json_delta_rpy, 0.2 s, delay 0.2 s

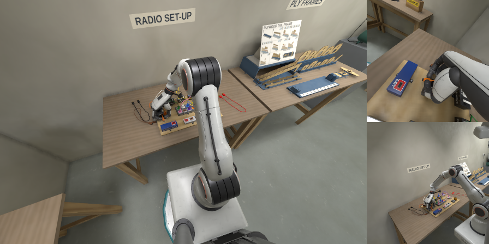R 558 147 19, -22 -3 -97, -11 99 0, 0, tips 25 52 154, 26 82 156, 9 64 89, -15 61 79, -31 60 72. Base. Camera 12 139 715, 57 -15 -81, -25 -97 0

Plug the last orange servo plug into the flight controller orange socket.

{"arm": {"position": {"x": 0.3, "y": 0.2, "z": -3.9}}}
